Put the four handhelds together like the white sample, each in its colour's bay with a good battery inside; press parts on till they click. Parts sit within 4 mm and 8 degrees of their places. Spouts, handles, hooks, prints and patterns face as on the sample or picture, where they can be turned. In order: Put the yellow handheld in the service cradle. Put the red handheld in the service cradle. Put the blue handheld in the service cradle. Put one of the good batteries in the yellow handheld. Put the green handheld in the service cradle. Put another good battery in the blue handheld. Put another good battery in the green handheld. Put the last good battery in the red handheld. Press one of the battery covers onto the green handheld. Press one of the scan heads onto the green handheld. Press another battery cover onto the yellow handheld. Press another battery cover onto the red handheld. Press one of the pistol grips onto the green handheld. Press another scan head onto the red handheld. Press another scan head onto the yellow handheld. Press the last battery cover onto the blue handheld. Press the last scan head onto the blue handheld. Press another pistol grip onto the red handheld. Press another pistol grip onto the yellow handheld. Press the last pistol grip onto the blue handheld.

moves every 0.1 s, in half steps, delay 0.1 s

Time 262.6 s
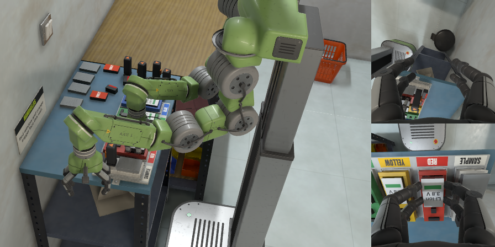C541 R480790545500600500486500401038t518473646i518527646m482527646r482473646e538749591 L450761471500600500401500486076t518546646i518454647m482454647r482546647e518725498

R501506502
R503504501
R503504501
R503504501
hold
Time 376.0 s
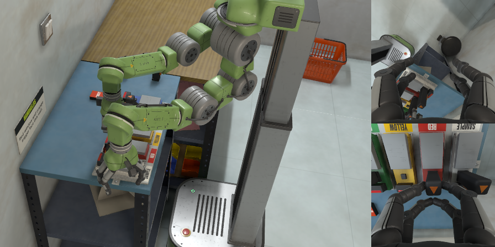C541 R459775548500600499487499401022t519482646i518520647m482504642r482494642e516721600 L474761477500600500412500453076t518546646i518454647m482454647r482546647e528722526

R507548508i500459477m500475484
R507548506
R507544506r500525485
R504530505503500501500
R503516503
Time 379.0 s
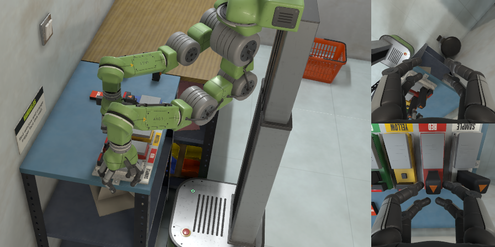C541 R459772549500600500487500401042t519471646i518529646m482519645r482481645e516720601 L474761477500600500412500453038t518527646i518473646m482473646r482527646e529723527

R492434549m500508502r500492502 L501498508
R485440581m500504501r500496501 L499500518500496500500
R478456610 L492500540500486500500r500503501
R472476630m500502500 L483498565500476500500
R473492640r500499500 L474498597500466500500e509506537
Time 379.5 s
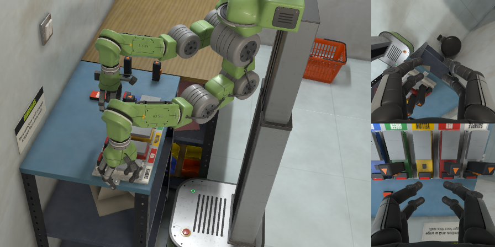C541 R454759570499600499487499401041t519471646i518528647m482527647r482473646e516718613 L472761485500600500416500445041t518529646i518472646m482472646r482528647e530722531

R475500642 L468500619500458500500e508512540
R480506642 L466500630500452500500
R481510641e509504565 L466500635500450500500e504510537
R488512643e504502537 L469500637503448501500e501512534
R494512640e503504533 L471500637503448501500e497508531
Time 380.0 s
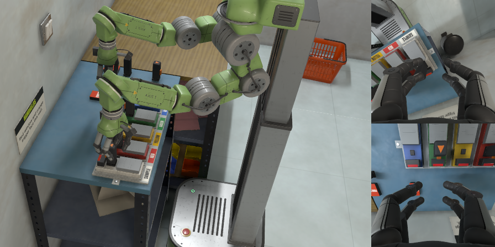C541 R448761607500600499487499401041t519471646i518528647m482528647r482472646e519720630 L463761517500600499446499416041t518529646i518472646m482472646r482529647e532725541

R501514642 L476498639503448501500
R509518641 L481500641503448501500e493500531
R519518639 L486500642501448502500e489502530
R527518638 L491500644503446501500e487502531
R539518633 L499498641503446501500
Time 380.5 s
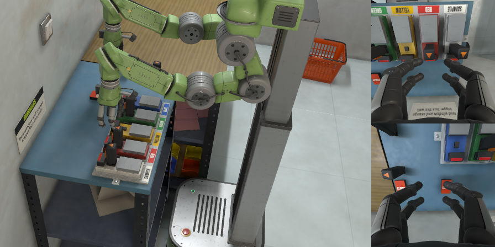C541 R451765643500600499487499401041t519471646i518528647m482528647r482472646e525724645 L457761554500600499491499400041t518529646i518472646m482472646r482529647e530724549

R550520629 L507500641502446499500e486498536
R562520622 L516498640503446501500e487502538
R571518618e529510518 L523500637503446501500e490498539
R580518612 L532500638503446501500e490494541
R587518609e530512511 L537502636502446499500e492492544
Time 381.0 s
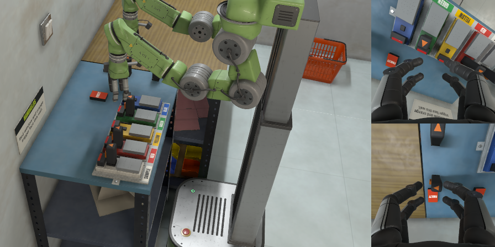C541 R467770675500600499487499401041t519471646i518528647m482528647r482472646e538728654 L462762590500600499539499408041t518529646i518472646m482472646r482529647e528723559

R595520602 L545502633503448501500
R600518598 L549500631503448501500
R604518592 L554502629503448501500
R605516589e527506502 L556504628503448501500e496484555
R608516586 L560508627503450501500e498488559
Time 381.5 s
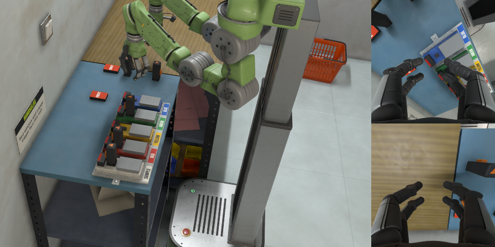C541 R492775701499600499487499401041t519471646i518528647m482528647r482472646e552731656 L474763624500600498576499435041t518529646i518472646m482472646r482529647e528718572

R609516583e521506498 L563510624503450501500e499486563
R610516581 L563518619503452501500
R608516575 L559526610503454501500
R592512562 L548534586504464500500
R571508547 L533536560504474500500
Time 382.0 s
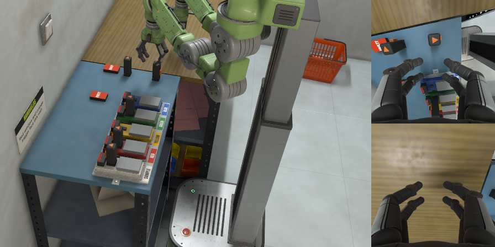C541 R519779721499600499487499401041t519471646i518528647m482528647r482472646e559732657 L489769654500600498596500471041t518529646i518472646m482472646r482529647e528715588

R544504528 L519530531502486499500
R522502513 L506516510
L502508499
L501502497503500501500
hold
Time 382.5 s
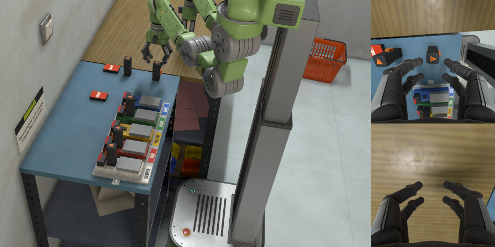C541 R525780725500600499487499401041t519471646i518528647m482528647r482472646e559732658 L491774658500600499597500477041t518529646i518472646m482472646r482529647e529716591

hold
hold
hold
R500498496 L500498496
L500498494
hold
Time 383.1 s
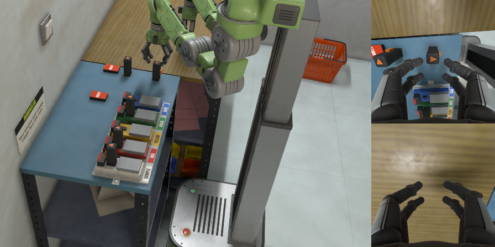C541 R525780725500600500487500401041t519471646i518528647m482528647r482472646e559732658 L491774658500600500597500477041t518529646i518472646m482472646r482529647e529716590

R503498497
hold
hold
R501498497 L501502497
L500506496
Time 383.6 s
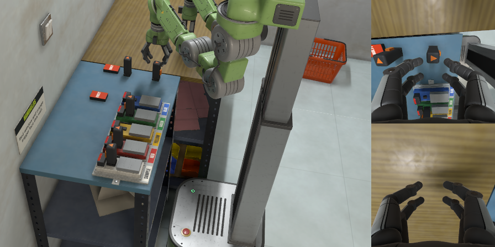C541 R525780725500600500487500401041t519471646i518528647m482528647r482472646e559732658 L491774658500600500597500477041t518529646i518472646m482472646r482529647e529717590

L500518496
L500528496
L503534497
L503532497
L501524497
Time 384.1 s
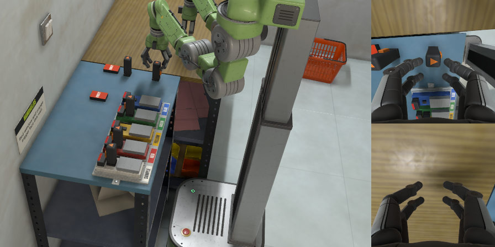C541 R525780725500600500487500401041t519471646i518528647m482528647r482472646e559732658 L491781657500600499597500477041t518529646i518472646m482472646r482529647e529720590

L501514497
hold
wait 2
L501500497t500498500i500502500m500502500r500497500
L501502497t500492500i500508500m500508500r500491500
Lt500489500i500511500m500511500r500488500
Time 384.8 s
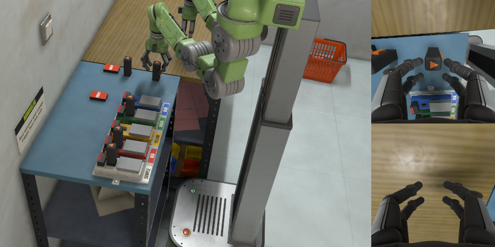C541 R525780725500600500487500401041t519471646i518528647m482528647r482472646e559732658 L491783657500600500597500477039t518528646i518473646m482473646r482527647e529721590

Lt500492500i500508500m500508500r500493499
Lt500493498i500511497m500510497r500489496
Lt500484493i500526489m500522490r500477489
Lt500474487i500538479m500533481r500467481
Lm500526485r500474485
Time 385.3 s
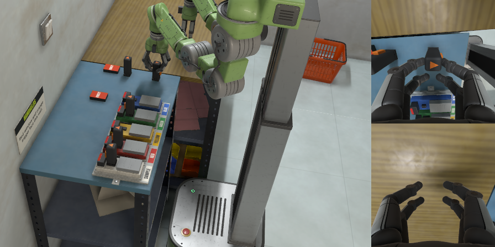C541 R525780725500600500487500401041t519471646i518528647m482528647r482472646e559732658 L491783657500600500597500477025t518520646i518479646m482493641r482506641e529721590

L504492499t500472486i500540478m500523487r500478487
L504484494500502500500r500478488
L510470481500514500500t500472487
L517460463502530499500
L533458431502556499500
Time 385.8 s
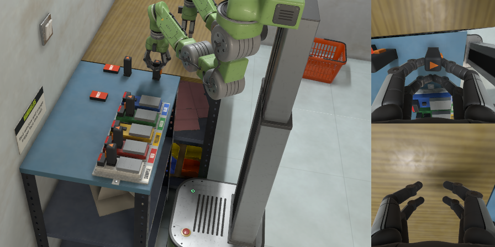C541 R525780725500600500487500401041t519471646i518528647m482528647r482472646e559732658 L492779655500600500596500471024t518520646i518479646m482494641r482504641e531720586

L545464402500580500500
Re500492500 L548472384497598499500e547538408
Re500490500 L544476374497608499500e547550408
L532482375497612499500
L518484379497614499500
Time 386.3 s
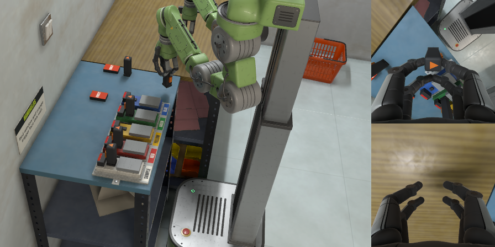C541 R525780725500600500487500401041t519471646i518528647m482528647r482472646e559731658 L503772628499600501546501411024t518520646i518479646m482494641r482504641e543729562

L499486384497614499500
L481488389497614499500
L460488395496614500500
L440488399496614500500
L422488404497614499500
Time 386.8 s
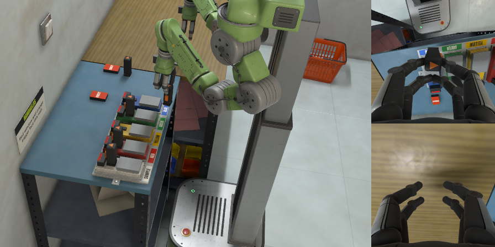C541 R525780725500600500487500401041t519471646i518528647m482528647r482472646e559731658 L498768600500600501448500414024t518520646i518479646m482494641r482504641e550733550

L410490411497612499500
L402492417498608501500
L401496426499600503500
L418504440499580503500
L437508456499558503500
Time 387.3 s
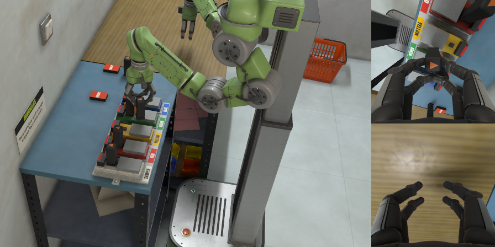C541 R525780725500600500487500401041t519471646i518528647m482528647r482472646e559731658 L474767579501600501400501491024t518520646i518479646m482494641r482504641e540732552

L464510474498534501500
L486508486498516501500
L498504494499506503500
hold
hold
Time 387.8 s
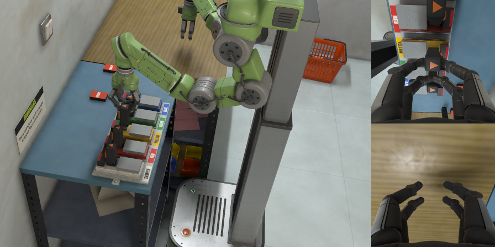C541 R525780725500600500487500401041t519471646i518528647m482528647r482472646e560731658 L467769574500600500401500514024t518520646i518479646m482494641r482504641e536734553

hold
L499512498e506498498
L499524498
L501526497
L502518499
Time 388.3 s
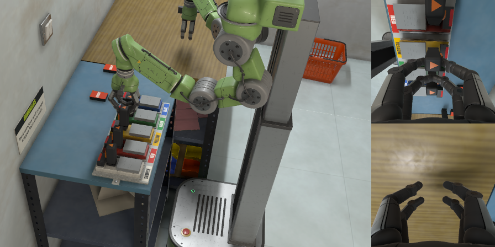C541 R525780725500600500487500401041t519471646i518528647m482528647r482472646e559731658 L467772574500600500401500513024t518520646i518479646m482494641r482504641e537735553

L502512499e502504499
L502510499e502498499
L504512499e504500499
L504514499e504502499
L506522498e506506498
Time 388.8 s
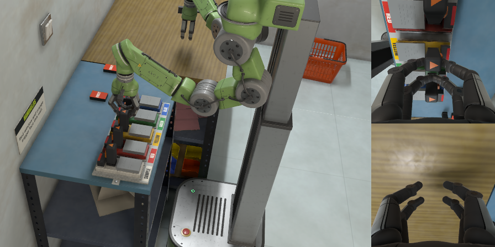C541 R525780725500600500487500401041t519471646i518528647m482528647r482472646e560731658 L467776575500600500401500513024t518520646i518479646m482494641r482504641e537736552

L507534495e509510496
L507542495
L507548495
L507548495
L507544495i500539481r500478486
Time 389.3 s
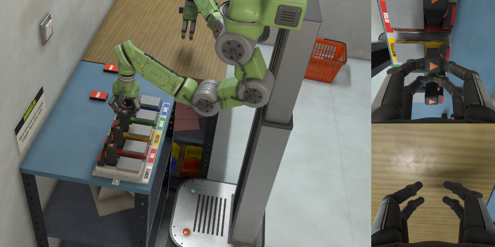C541 R526780725500600500487499401041t519471646i518528647m482528647r482472646e560731658 L467777575497600498401497513024t518519645i518479644m482494641r482504641e538736552

L505530496
L503518497
L501516497
hold
hold
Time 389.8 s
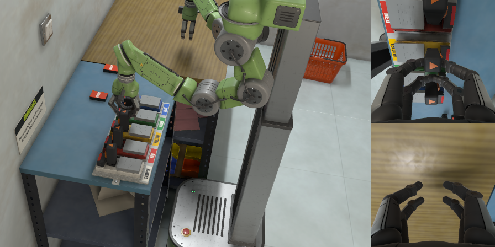C541 R525780725500600500487500401041t519471646i518528647m482528647r482472646e559731658 L467776575498600498401499513024t518519645i518478644m482494641r482504641e538736552

L503504497
L503492497
L501492497
Re500502500 Le502486499
Li500541479
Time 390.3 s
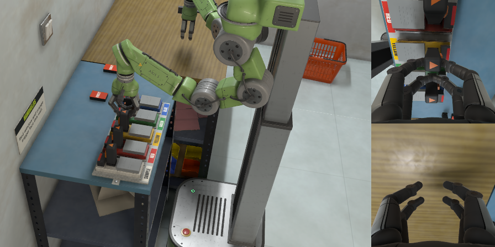C541 R524780725500600500487500401041t519471646i518528647m482528647r482472646e559731658 L467776575500600499401500513025t518519646i518478646m482494641r482504641e538734552

hold
hold
hold
hold
L501502497t500485495i500522492m500512494r500488494
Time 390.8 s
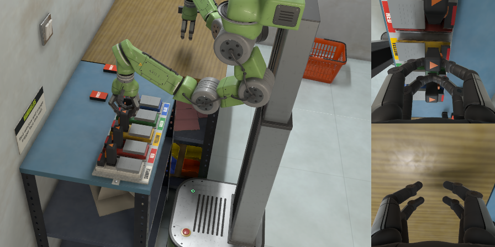C541 R525780725500600500487500401041t519471646i518528647m482528647r482472646e559731658 L467776574500600500401500513024t518519646i518479646m482494641r482504641e538733552

L504506499t500501500i500501500m500501500r500499500
Li500499500m500499500r500501500
Lt500501500i500499500m500499500r500501500
L501504497t500501500i500498500m500499500r500501500
Lt500502500i500498500m500498500r500502500
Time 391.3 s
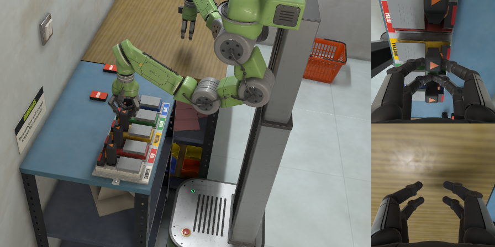C541 R525780725500600500487500401041t519471646i518528647m482528647r482472646e559731658 L467776575500600500401500514029t518522646i518477646m482492642r482506642e538734552

L502496499t500509500i500491500m500486502r500516503
L503484501t500508500i500492500m500483503r500519504
L503464512t500504500i500496500m500484503r500517503
L501448530500502500500m500490502r500510502
L498446564i500502500r500506501
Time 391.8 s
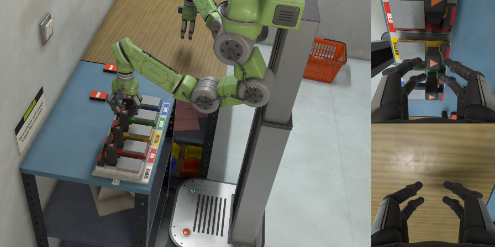C541 R525780725500600500487500401041t519471646i518528647m482528647r482472646e559731658 L467771576500600500401500514045t518530646i518469647m482475645r482525645e537730553

L494456597500502500500m500497501e458474536
L494474623502504499500i500501500
L493490637
L494500640502502499500
L494506640501504502500
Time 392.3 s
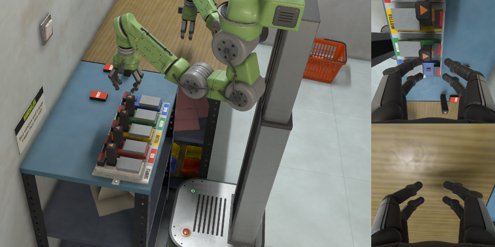C541 R525780725500600500487500401041t519471646i518528647m482528647r482472646e559731658 L465764605501600499401501516043t518529646i518471647m482471647r482529646e525723567

L494510640
L493510639503504501500
L493510639
L493512639503502501500
L493514637503504503500
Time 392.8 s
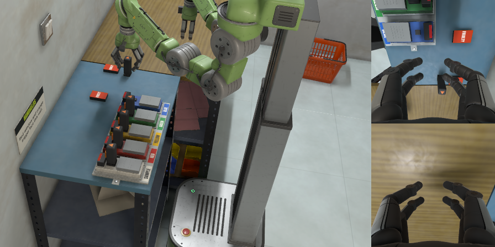C541 R525780725500600500487500401041t519471646i518528647m482528647r482472646e560731658 L463767642501600498402501519043t518529646i518471647m482471647r482529646e514717590

L494516630
L493520606
L495524578503502503500
L498520544
L498514516
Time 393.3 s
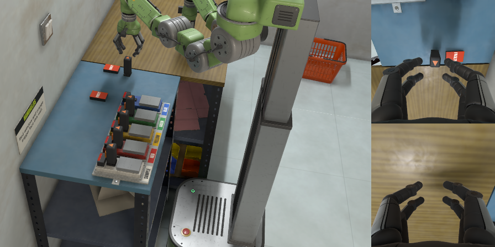C541 R525780725500600500487500401041t519471646i518528647m482528647r482472646e560731657 L462772670501600498402501521043t518529646i518471647m482471647r482529646e507706609

hold
hold
L500500496502500499500
hold
hold
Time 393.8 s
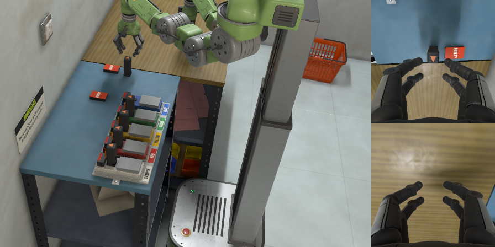C541 R525780725500600500487500401041t519471646i518528647m482528647r482472646e560731658 L461773671500600500402500521043t518529646i518471647m482471647r482529646e507706609

L503504497t500498500i500502500m500501500r500499500
L503508497t500496499i500507499m500507499r500494499
L503518497t500499500i500501500m500501500r500499500
L503526497
L503534497
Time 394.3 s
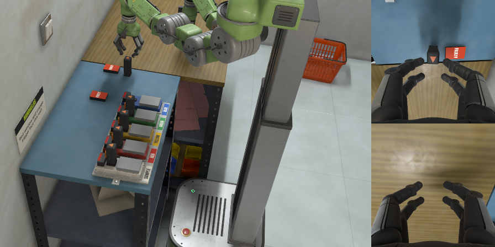C541 R525780725500600500487500401041t519471646i518528647m482528647r482472646e560731658 L461776671500600500402501521037t518527646i518474646m482474646r482526646e507707609

L501532497501502502500
L501522497
L503512497
L503504497
hold
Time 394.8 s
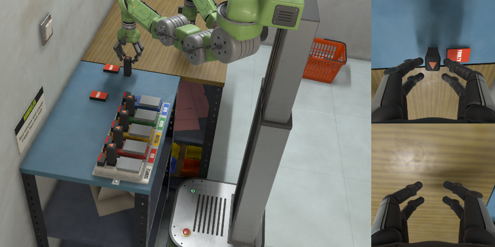C541 R525780725500600500487500401041t519471646i518528647m482528647r482472646e560731658 L461783671500600500403500522039t518528646i518472647m482473647r482527646e507709609

hold
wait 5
Lt500495500i500505500m500505500r500495500
L503500497t500489500i500511500m500511500r500490500
Lt500488500i500512500m500512500r500489500
L503500497t500497499i500504499m500504499r500496499
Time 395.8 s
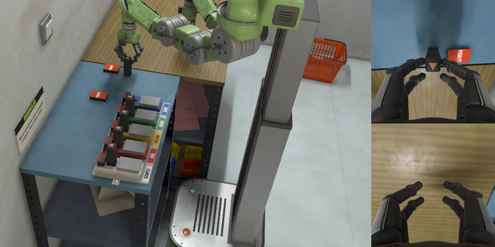C541 R525780725500600500487500401041t519471646i518528647m482528647r482472646e560731658 L461783671500600500402500522026t518520647i518479647m482481647r482520646e507709609

Lt500489495i500518493m500516493r500485494
Lt500479489i500532483m500527485r500473485
Lt500473487i500537479m500531482r500468482
L503496497m500520488r500479488
L502490495t500472487i500539479m500521488r500478488
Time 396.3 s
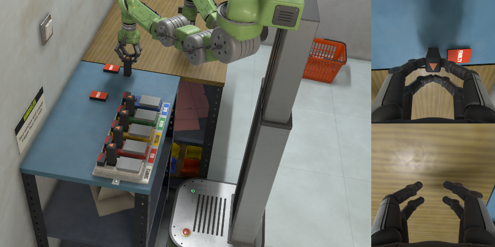C541 R525780725500600500487500401041t519471646i518528647m482528647r482472646e560731658 L461783671500600500402500522023t518519646i518480646m482495640r482505640e507709609

L502484495500498500500
L503468486500490500500t500473487
L505456470500476500500
L508450441500454500500
L514454410500430500500
